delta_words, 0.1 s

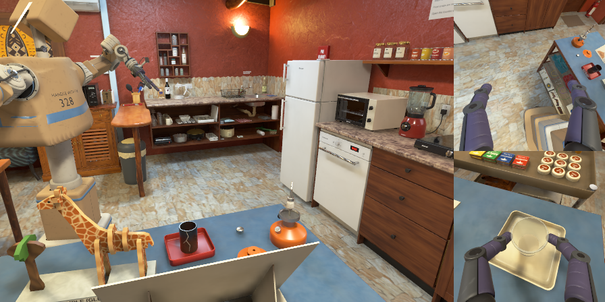R -469 536 290, 41 71 -58, -82 0 -58, 57, tips 0 -37 146, 0 37 146. L -386 141 1474, 66 73 -14, -1 -18 -98, 126, tips 0 75 146, 0 -74 147. Base. Camera 614, 0 32 95, 100 0 0

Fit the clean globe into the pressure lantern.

R down 2 near 1 tipaway 0 close 16t500503500i500496500 L right 0 tipaway 0 B500500500
